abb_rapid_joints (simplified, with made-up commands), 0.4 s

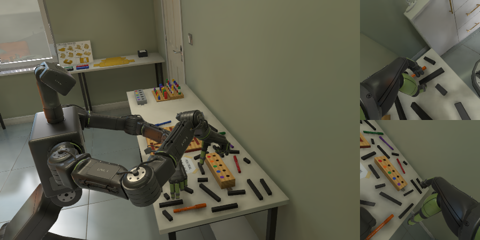R joints 97 54 -81 96 78 -71 29, 563 -249 224, 0 0 -100, 97 25 0, 96, tips 15 -12 123, 24 105 124, 6 106 125, -10 40 66, -21 39 59. L joints 70 0 -77 76 86 -63 -31, 411 -180 51, -1 -2 -100, 18 98 -2, 26, tips 15 -26 124, 24 -67 125, 7 -67 125, -10 -40 66, -22 -39 60. Torso joints 324. Base. Camera 153 -1114 832, 28 86 -42, 94 -34 -7
T_ROB_R: MoveAbsJ [97.0,54.1,-81.2,95.5,78.3,-71.1,28.9], v10, fine, tool0;
T_ROB_R: g_MoveTo 96.0;
T_ROB_R: Set_thumb [15.1,-12.3,123.0];
T_ROB_R: Set_index [23.7,105.4,124.3];
T_ROB_R: Set_middle [6.1,106.3,125.3];
T_ROB_R: Set_ring [-10.1,39.8,66.2];
T_ROB_R: Set_little [-21.1,38.7,59.2];
T_ROB_L: MoveAbsJ [70.0,-0.1,-77.2,76.1,86.5,-63.3,-31.3], v10, fine, tool0;
T_ROB_L: g_MoveTo 26.4;
T_ROB_L: Set_thumb [15.0,-26.1,124.3];
T_ROB_L: Set_index [23.6,-67.5,125.5];
T_ROB_L: Set_middle [6.8,-67.5,125.2];
T_ROB_L: Set_ring [-10.1,-40.1,66.0];
T_ROB_L: Set_little [-21.5,-39.1,59.7];
Set_torso [323.8];
Set_base [0.0,0.0,0.0];

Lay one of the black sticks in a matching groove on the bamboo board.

T_ROB_R: MoveAbsJ [96.9,54.1,-81.3,95.5,78.2,-71.0,29.0], v10, fine, tool0;
T_ROB_R: Set_thumb [14.9,-12.0,123.1];
T_ROB_R: Set_middle [5.4,106.3,125.3];
T_ROB_R: Set_ring [-10.2,39.9,65.8];
T_ROB_R: Set_little [-20.8,38.7,59.3];
T_ROB_L: MoveAbsJ [67.7,-0.9,-80.1,75.2,85.4,-59.9,-31.9], v80, fine, tool0;
T_ROB_L: g_MoveTo 26.5;
T_ROB_L: Set_thumb [15.1,-26.6,123.5];
T_ROB_L: Set_index [23.6,-67.7,125.5];
T_ROB_L: Set_ring [-10.2,-39.7,65.4];
T_ROB_L: Set_little [-21.1,-39.1,60.4];
Set_torso [324.8];
